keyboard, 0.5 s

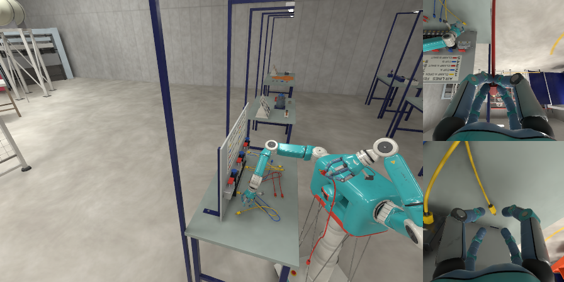R 228 1122 1097, -25 97 -2, -63 -18 -75, 44, tips 0 -28 123, 28 0 123, 0 29 123, -28 0 123. L 476 548 683, -65 73 21, 27 48 -83, 12, tips 0 8 121, 9 0 122, 0 -17 123, -16 0 123. Base. Camera 1230, -1 48 88, 100 2 0

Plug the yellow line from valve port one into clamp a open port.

R> a12 f11 w2 q5 L> x12 B -2 0 0.1
